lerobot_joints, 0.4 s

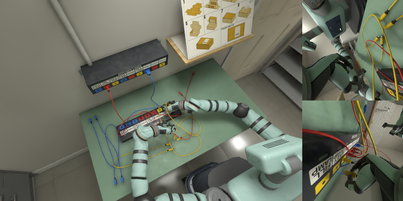R joints 97 19 -58 69 -142 42 129, 698 165 897, 83 14 -54, -14 99 6, 3, tips 14 26 91, 16 45 93, 6 38 52. L joints 99 93 -78 98 -33 75 5, 548 220 969, 56 -66 -50, 77 64 0, 13, tips 14 -21 91, 15 -57 92, 5 -37 63. Torso joints 107. Base. Camera 319 417 1806, 43 -18 -88, -43 -90 -3
{"right_j1.pos": 96.8, "right_j2.pos": 19.0, "right_j3.pos": -57.5, "right_j4.pos": 68.5, "right_j5.pos": -141.8, "right_j6.pos": 41.9, "right_j7.pos": 128.7, "right_grip.pos": 3, "right_thumb_x.pos": 14.1, "right_thumb_y.pos": 26.1, "right_thumb_z.pos": 91.0, "right_index_x.pos": 15.6, "right_index_y.pos": 44.7, "right_index_z.pos": 93.0, "right_middle_x.pos": 5.8, "right_middle_y.pos": 37.9, "right_middle_z.pos": 52.2, "left_j1.pos": 99.3, "left_j2.pos": 93.1, "left_j3.pos": -77.9, "left_j4.pos": 98.4, "left_j5.pos": -32.9, "left_j6.pos": 75.5, "left_j7.pos": 5.5, "left_grip.pos": 16, "left_thumb_x.pos": 14.1, "left_thumb_y.pos": -21.4, "left_thumb_z.pos": 90.5, "left_index_x.pos": 14.6, "left_index_y.pos": -56.9, "left_index_z.pos": 91.8, "left_middle_x.pos": 5.1, "left_middle_y.pos": -36.9, "left_middle_z.pos": 62.9, "t1.pos": 107.1, "forward.pos": 0.0, "left.pos": 0.0, "turn_left.pos": 0.0}

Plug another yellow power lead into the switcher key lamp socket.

{"right_j1.pos": 96.9, "right_j2.pos": 18.9, "right_j3.pos": -57.6, "right_j4.pos": 68.8, "right_j5.pos": -142.2, "right_j6.pos": 42.2, "right_j7.pos": 129.0, "right_grip.pos": 0, "right_thumb_x.pos": 16.1, "right_thumb_y.pos": 37.3, "right_thumb_z.pos": 85.9, "right_index_x.pos": 18.5, "right_index_y.pos": 32.8, "right_index_z.pos": 84.8, "right_middle_x.pos": 5.8, "right_middle_y.pos": 37.9, "right_middle_z.pos": 51.8, "left_j1.pos": 99.3, "left_j2.pos": 93.1, "left_j3.pos": -77.9, "left_j4.pos": 98.5, "left_j5.pos": -32.9, "left_j6.pos": 75.4, "left_j7.pos": 5.6, "left_grip.pos": 17, "left_thumb_x.pos": 13.7, "left_thumb_y.pos": -21.2, "left_thumb_z.pos": 90.4, "left_index_x.pos": 14.4, "left_index_y.pos": -56.4, "left_index_z.pos": 91.8, "left_middle_x.pos": 5.0, "left_middle_y.pos": -37.0, "left_middle_z.pos": 63.6, "t1.pos": 107.1, "forward.pos": -0.1, "left.pos": 0.0, "turn_left.pos": 0.0}
